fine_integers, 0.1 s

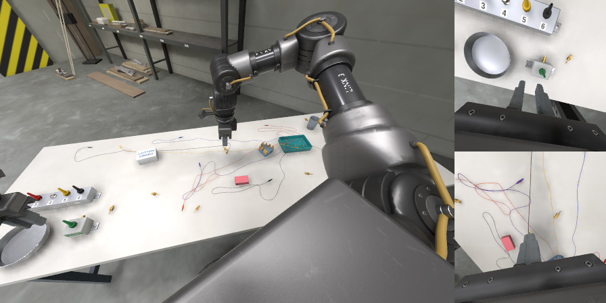R 512 -277 146, 0 0 -100, 87 -49 1, 0. L 530 355 142, 0 0 -100, -31 -95 0, 22. Base. Head -32 48. Camera 117 -42 600, 57 -35 -74, -53 -85 0
51194,-27691,14630,27056,15846,20,0,53005,35540,14176,31018,-4860,-17,2228,0,0,0,-5582,8365

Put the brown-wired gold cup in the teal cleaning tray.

46574,-30994,15103,27055,16010,-53,0,53020,35543,14185,31028,-4861,13,2228,-19,0,1,-5578,8366
